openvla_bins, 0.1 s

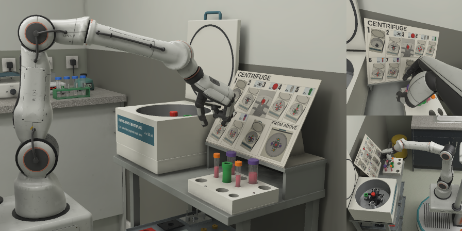R 141 20 1550, -2 84 53, 100 0 4, 25, tips 21 34 177, 21 100 178, 9 61 106, -14 57 94, -30 56 85. Base. Camera 531, 0 -98 -19

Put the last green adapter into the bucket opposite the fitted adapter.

132 135 111 127 122 127 48 128 128 128 128 128 128 128 128 128 128 128 128 128 128 128 128 128 128
